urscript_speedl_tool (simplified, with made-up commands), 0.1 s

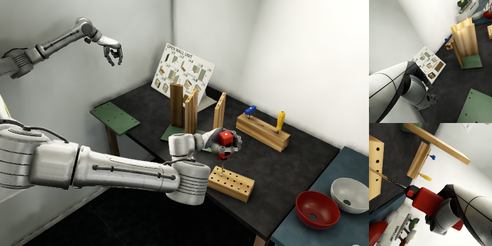R 210 756 823, 92 13 -37, 37 -3 93, 0, tips 18 42 128, 24 56 131, 6 50 130, -10 56 129. L -351 664 1363, 6 100 -1, -96 6 -28, 5, tips 16 -35 134, 17 -66 135, 7 -47 80, -11 -44 71. Base. Camera 1736, 0 61 79, 100 0 0

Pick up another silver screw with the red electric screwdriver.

right: speedl(in_tool([0.009, 0.005, -0.003, 0.00, 0.03, 0.02]), a=5)
right: rq_move(255)
right: set_thumb([0.000, 0.000, 0.000])
right: set_index([0.000, 0.000, 0.000])
right: set_middle([0.000, 0.000, 0.000])
right: set_ring([0.000, 0.000, 0.000])
left: speedl(in_tool([0.000, 0.000, 0.000, 0.00, 0.00, 0.00]), a=5)
left: rq_move(241)
left: set_thumb([0.000, 0.000, 0.000])
left: set_index([0.000, 0.000, 0.000])
left: set_middle([0.000, 0.000, 0.000])
left: set_ring([0.000, 0.000, 0.000])
set_base([0.000, 0.000, 0.00])
